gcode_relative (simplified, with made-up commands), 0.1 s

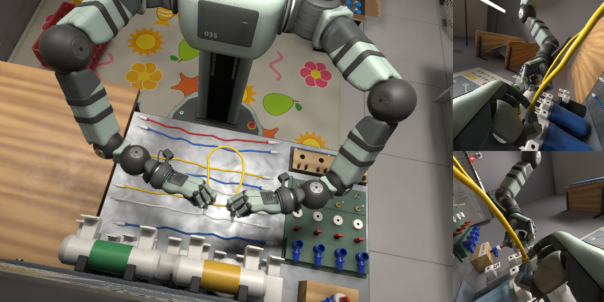R 568 38 197, 43 64 -63, -1 70 71, 3, tips 14 27 90, 16 48 91, 5 38 52, -8 37 46. L 573 94 194, 44 -64 -63, -1 70 -71, 3, tips 14 -27 90, 15 -48 91, 5 -38 53, -8 -36 47. Base. Camera 755 37 956, -41 3 -91, -16 98 10

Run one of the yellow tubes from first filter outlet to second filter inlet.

T1 G91 G1 X0.7 Y-0.1 Z-0.5 A0.0 B0.0 C0.0 S0.0
T2 G91 G1 X0.6 Y-0.2 Z-0.5 A0.0 B0.0 C0.0 S0.0
